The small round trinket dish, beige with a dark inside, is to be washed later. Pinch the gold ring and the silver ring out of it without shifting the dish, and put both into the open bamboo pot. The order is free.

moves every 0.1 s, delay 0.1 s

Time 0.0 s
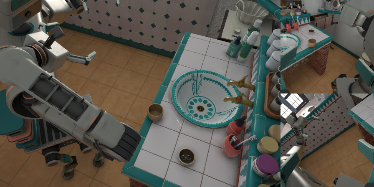C554 R444611389527543586579541455144e486639311 L452639483527538412404507474144e392682566

hold
R508502498499502501500
R519505496498505501500
R536510492497510503500
R552515488496515504500
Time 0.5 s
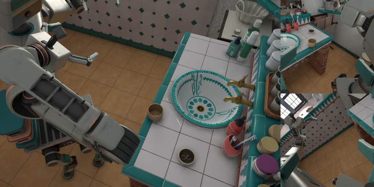C554 R447612389529544585578541453144e485641309 L452639483527538412404507474144e392682566

R562521485494519505500e474526463
R566525483493522505500e471523462
R566529482492524506500e470517464
R563532481492525506500e470512467
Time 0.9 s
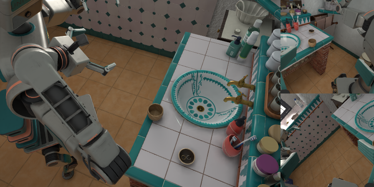C554 R466618385542551576565542436144e479649299 L452639483527538412404507474144e392682566

R560535481492525506500e472507472
R557537481492525505485e476505477
R554539481492525505500
R551540481492525505470
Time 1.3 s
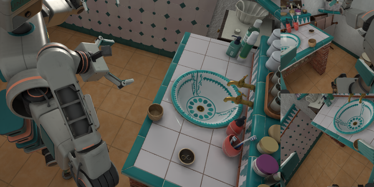C554 R485629380555560558543539419144e470652289 L452639483527538412404507474144e392682566

R548542480492525506500
R546543480493525506479
R544545480493524506500
R541546479493524506483
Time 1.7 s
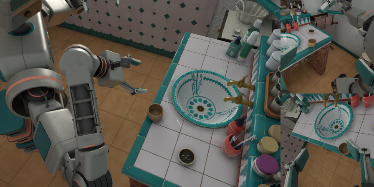C554 R500642374563568537517534408098e466652286 L452639483527538412404507474144e391682566

R539548479492524506500
R538549479492525505483e507499506
R537551479492525505500e507496506
R535552478492525505483e507493506
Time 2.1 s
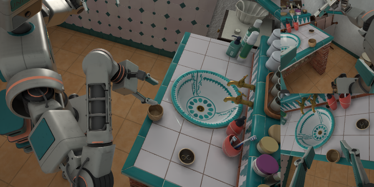C554 R513657367565575514491526404068e466653286 L452639483527538412404507474144e391682566

R532552478492523506500e507493505
R530550478493522505500e508494507
R528548479493520505485e508490507
R526549479494520505500e508485508
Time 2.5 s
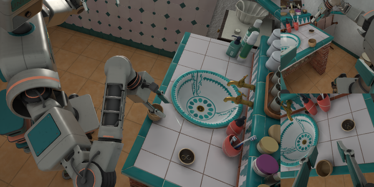C554 R523674361561579492465517408049e468651288 L452639483527538412404507474144e392682566

R526551477494520505483e509481510
R526554474494521505500e510485510
R526557470493521505484e512489512
R525558468493520505500e513496513
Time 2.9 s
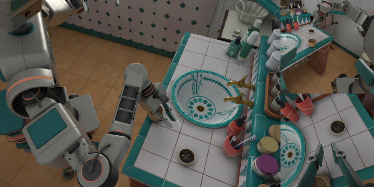C554 R532690354552581474445509417019e471646291 L452639483527538412404507474144e392682566

R524556467494519504500e513502513
R520548470495514503500e508506507
R515537474
R509523483
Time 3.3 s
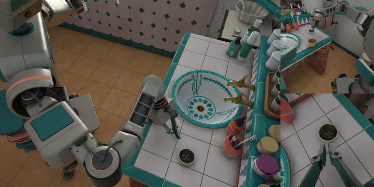C554 R539707344542581459430500429008e475646295 L453639483527538412404507474144e392682566

R504511490500501500500
hold
hold
hold
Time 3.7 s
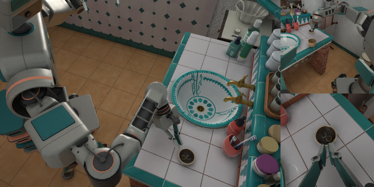C554 R541711340541581458429500430008e475648294 L452639483527538412404507474144e392682566

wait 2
R507503495
R514507488
R520513482
R522516479
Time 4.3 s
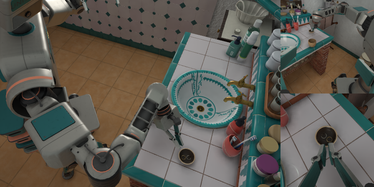C554 R542712339541581458429500430008e474648294 L452639483527538412404507474144e392682566

R520519480
R516520483
R511520489
R506519493
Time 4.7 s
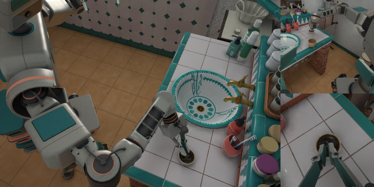C554 R549717333541581458429500430008e474651293 L452639483527538412404507474144e392682566

R503515497
R501512499
R501508500
hold
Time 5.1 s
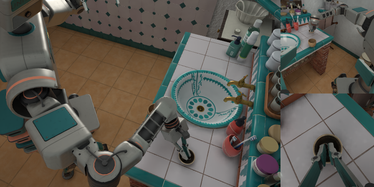C554 R551722332541581458429500430008e474652293 L452639483527538412404507474144e392682566

hold
hold
R500502500500500500492
hold
hold
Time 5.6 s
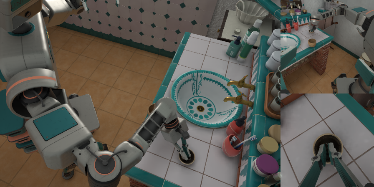C554 R551723332541581458429500430008e474653293 L452639483527538412404507474144e392682566

hold
hold
hold
R499494500
R498486502
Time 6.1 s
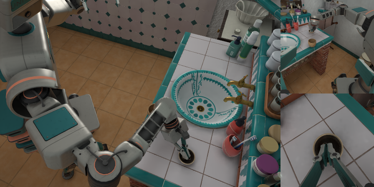C554 R551723332541581458429500430002e474653293 L452639483527538412404507474144e392682566

R493474510
R487465521
R478463536e509482510
R471467548e516475519
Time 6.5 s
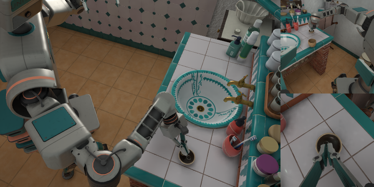C554 R548716335542581458429500430002e474651293 L452639483527538412404507474144e392682566

R466473557e522466529
R463479560501500502500e523462534
R463484561505498506500e519467531
R463487560510497512500e514480523
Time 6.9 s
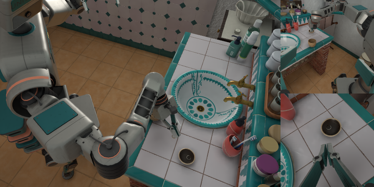C554 R538707353542581459429500430002e479642301 L453639483527538411404507474144e392682566

R465491557514496516500
R467495555517495519500
R469499554518494519500
R470501552517494518500
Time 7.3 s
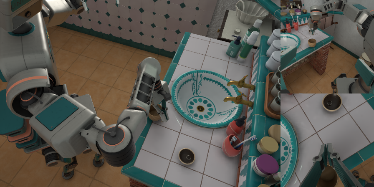C554 R527704370529591472432499427002e484637308 L453639483527538412404507474144e392682566

R474502545515495515500
R480503536511497511500
R488503522507498507500
R494502511
